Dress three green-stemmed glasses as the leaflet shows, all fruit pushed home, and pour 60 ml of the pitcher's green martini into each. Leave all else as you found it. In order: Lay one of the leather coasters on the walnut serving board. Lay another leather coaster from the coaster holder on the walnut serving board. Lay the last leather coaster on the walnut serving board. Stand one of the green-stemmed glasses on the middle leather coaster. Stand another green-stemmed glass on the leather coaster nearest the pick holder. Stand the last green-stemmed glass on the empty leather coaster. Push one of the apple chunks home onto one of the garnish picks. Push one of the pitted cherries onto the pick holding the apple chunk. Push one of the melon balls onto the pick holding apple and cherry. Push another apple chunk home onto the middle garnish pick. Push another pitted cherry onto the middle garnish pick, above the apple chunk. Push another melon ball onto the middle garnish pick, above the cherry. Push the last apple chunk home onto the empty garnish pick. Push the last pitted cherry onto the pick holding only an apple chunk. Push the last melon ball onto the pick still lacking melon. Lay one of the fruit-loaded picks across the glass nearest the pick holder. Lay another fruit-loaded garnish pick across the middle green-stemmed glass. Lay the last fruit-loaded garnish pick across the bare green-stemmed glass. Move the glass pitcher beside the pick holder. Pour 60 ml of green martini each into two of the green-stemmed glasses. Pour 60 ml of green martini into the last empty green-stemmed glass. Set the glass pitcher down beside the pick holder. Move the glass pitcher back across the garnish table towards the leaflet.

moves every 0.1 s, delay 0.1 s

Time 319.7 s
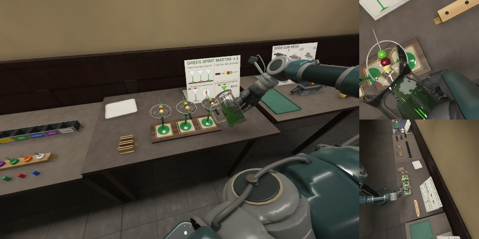C546 R560593357424552461526579555067t515509624i521591625m504592626r487592621l473588609e608528282 E462546

hold
hold
hold
hold
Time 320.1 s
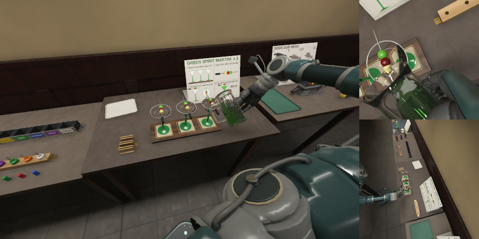C546 R560593357424552461526579555067t515509624i521591625m504592626r487592621l473588609e608528282 E462546

hold
R498502500498498498500
R496505500496497497500
R496505501494498497500
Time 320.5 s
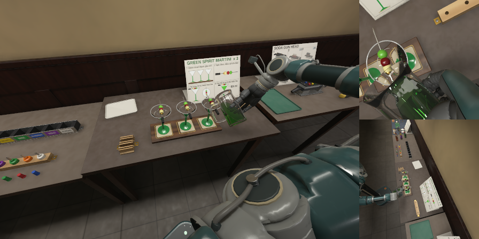C546 R560594358425553460526579555067t515509624i521591625m504592626r487592621l473588609e607528283 E462546

R498501500495499497500
R499498500495500497500
R499497499495500498500
R499497499496500498500
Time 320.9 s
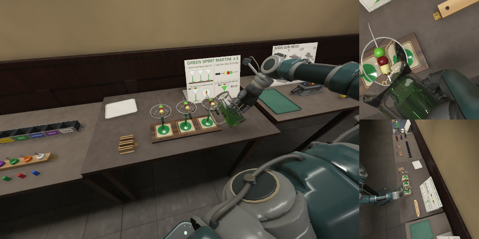C546 R560596358428553455529582549067t515509624i521591625m504592626r487592621l473588609e606529287 E462546

R500497499496500498500
R499497499497500499500
R499497499497500499500
hold
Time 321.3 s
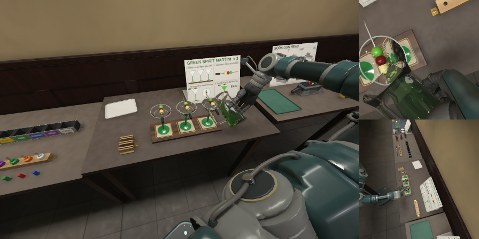C546 R559595358429552452531584545067t515509624i521591625m504592626r487592621l473588609e605530290 E462546

hold
hold
hold
hold
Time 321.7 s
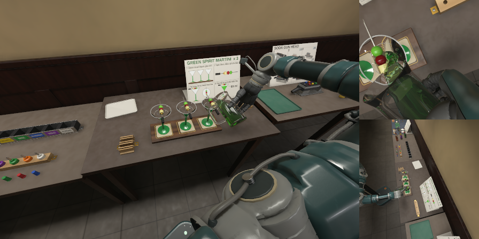C546 R559595358430552451532584544067t515509624i521591625m504592626r487592621l473588609e605530290 E462546

hold
hold
hold
hold
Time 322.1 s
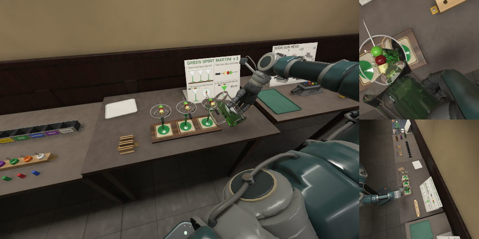C546 R559595358429552451532584544067t515509624i521591625m504592626r487592621l473588609e605530290 E462546

hold
hold
hold
hold
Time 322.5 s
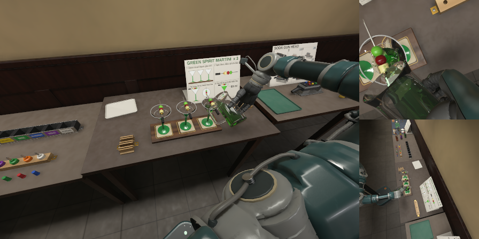C546 R559595358429552451532584544067t515509624i521591625m504592626r487592621l473588609e605530290 E462546

hold
hold
hold
hold
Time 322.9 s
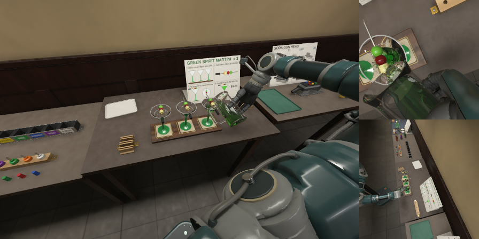C546 R559595358429552451532584544067t515509624i521591625m504592626r487592621l473588609e605530290 E462546

hold
hold
hold
hold
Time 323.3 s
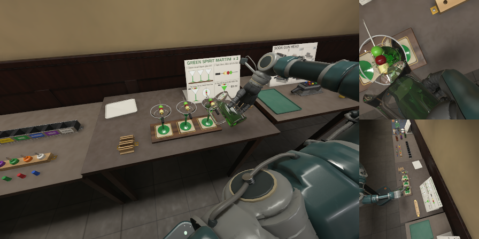C546 R559595358429552451532584544067t515509624i521591625m504592626r487592621l473588609e605530290 E462546

hold
hold
hold
hold
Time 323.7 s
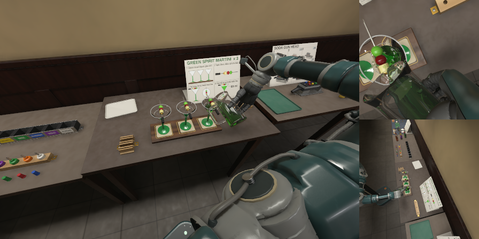C546 R559595358429552451532584544067t515509624i521591625m504592626r487592621l473588609e605530290 E462546

R500498499499500499500
R500498499498500499500
R499498499497500499500
hold
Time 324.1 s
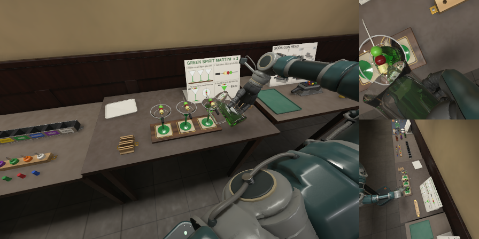C546 R559595358430552451532585543067t515509624i521591625m504592626r487592621l473588609e605531291 E462546

hold
hold
hold
hold
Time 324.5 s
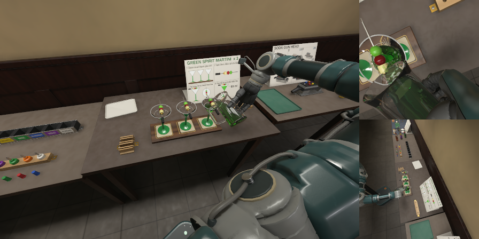C546 R559595358430551450533585541067t515509624i521591625m504592626r487592621l473588609e605531291 E462546

hold
hold
hold
hold
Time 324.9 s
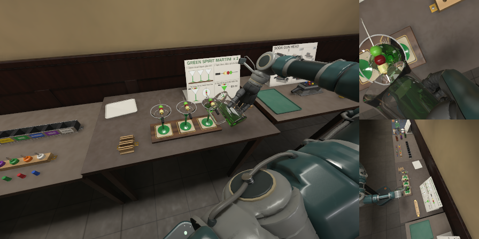C546 R559595358430551450533585541067t515509624i521591625m504592626r487592621l473588609e605531291 E462546

hold
hold
hold
hold
